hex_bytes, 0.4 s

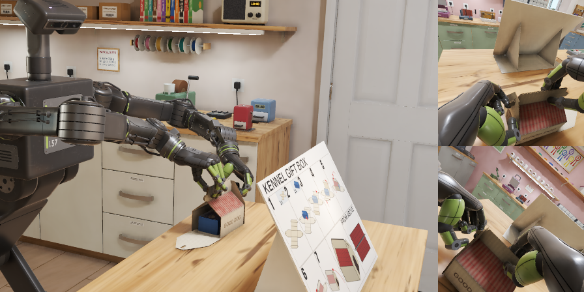R 6 425 1378, 36 93 -10, 90 -37 -23, 0, tips 16 38 122, 20 54 125, 4 48 126, -12 47 120, -28 88 110. L 41 459 1452, -35 71 -61, -87 0 50, 9, tips 17 -30 106, 18 -64 108, 6 -44 74, -10 -40 66, -21 -39 60. Base. Camera 529, 1 22 98, 100 -3 0

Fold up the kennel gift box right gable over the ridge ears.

7FB8027F7800800800F8F81F75B82C80686E8167EE8DE8728008378037FA8177FD7E97FF7F4800800800E71800800800800800800800800800800800800800800800800800800
